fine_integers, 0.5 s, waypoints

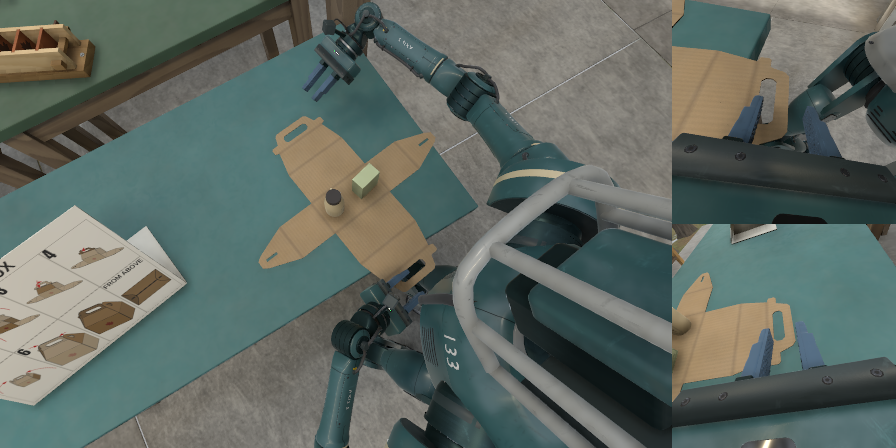R 588 -373 85, 37 81 -46, 91 -42 -1, 29. L 163 -47 18, -37 -79 -48, -87 48 -13, 50. Base. Camera 261 83 833, 15 -22 -96, -89 -45 -4
58834,-37273,8484,-19305,-12286,-11611,2892,16304,-4671,1751,10340,-19101,7662,4967,0,0,0

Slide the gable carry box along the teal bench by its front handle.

61699,-31417,4081,-19498,-12229,-11594,2892,17307,-4709,-998,7632,-21176,9487,8249,9,-4,0
